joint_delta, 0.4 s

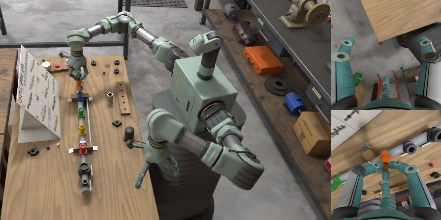R joints 106 69 -110 90 -116 102 -33, 468 -483 995, 0 0 -100, -93 -37 0, 14, tips 0 -15 146, 13 7 146, -14 7 146. L joints 143 59 -115 111 -103 125 -85, 380 326 1215, 0 0 -100, 0 -100 0, 142, tips 0 82 147, 71 -41 147, -71 -41 147. Torso joints 399. Base. Camera 709 892 2154, -36 -61 -70, -91 39 13

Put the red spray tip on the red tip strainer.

R526502499500494531484510t500495500i504503500m497503500 B500500500
